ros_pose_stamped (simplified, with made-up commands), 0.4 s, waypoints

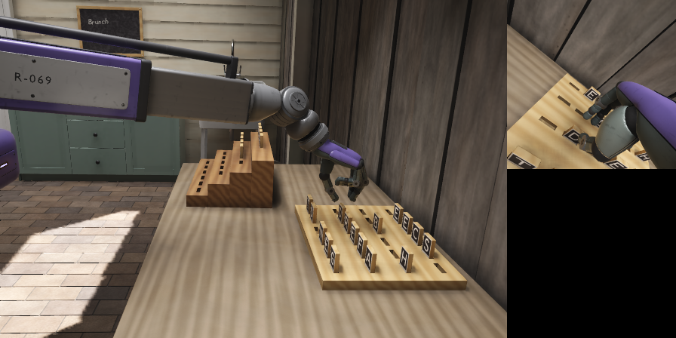R 760 284 78, 11 0 -99, 99 0 11, 21, tips 15 30 122, 24 66 123, 7 65 123, -9 31 78, -18 32 70. Base. Camera 526 -543 382, 5 96 -29, 100 -4 3
pose: {position: {x: 0.7604, y: 0.2840, z: 0.0781}, orientation: {x: 0.708, y: 0.705, z: 0.037, w: 0.037}}
gripper: {position: 0.0210}
thumb: {thumb_x: 0.0150, thumb_y: 0.0295, thumb_z: 0.1220}
index: {index_x: 0.0239, index_y: 0.0656, index_z: 0.1229}
middle: {middle_x: 0.0066, middle_y: 0.0653, middle_z: 0.1226}
ring: {ring_x: -0.0088, ring_y: 0.0313, ring_z: 0.0779}
little: {little_x: -0.0182, little_y: 0.0322, little_z: 0.0702}
base: {forward: 0.0000, left: 0.0000, turn_left: 0.000}

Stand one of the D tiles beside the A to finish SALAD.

pose: {position: {x: 0.7600, y: 0.2845, z: 0.0534}, orientation: {x: 0.708, y: 0.705, z: 0.037, w: 0.037}}
gripper: {position: 0.0207}
thumb: {thumb_x: 0.0145, thumb_y: 0.0296, thumb_z: 0.1219}
ring: {ring_x: -0.0089, ring_y: 0.0312, ring_z: 0.0769}
little: {little_x: -0.0179, little_y: 0.0325, little_z: 0.0709}
base: {forward: -0.0001, left: 0.0000, turn_left: 0.000}
